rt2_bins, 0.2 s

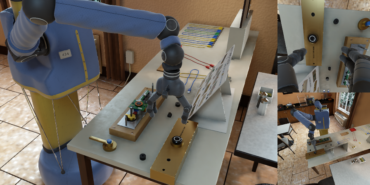R 869 -70 155, -2 0 -100, -96 -29 2, 108, tips 0 -66 177, 15 64 178, -15 64 178. Base. Camera 1393 -814 816, -58 63 -52, 74 67 -1

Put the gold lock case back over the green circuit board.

0 160 118 124 128 128 128 74 128 128 128 128 128 128 128 128 128 128 128 128
